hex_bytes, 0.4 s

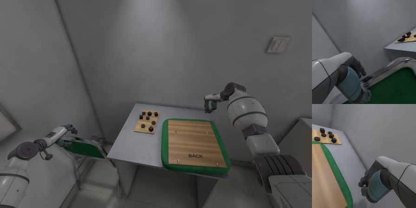R 378 592 745, 0 100 0, -45 0 89, 0, tips 17 48 150, 33 61 155, 4 66 156. L -542 664 558, 10 87 49, -16 50 -85, 49, tips 22 -24 153, 30 -92 154, 6 -94 154. Base. Head 0 35. Camera 1462, 0 58 81, 100 0 0

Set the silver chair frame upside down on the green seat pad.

800800800800800800FFF83F99B74A7D06DE77581B75D7A77D881A8CB80080080095B8008188018037ED800800800800800800800800800
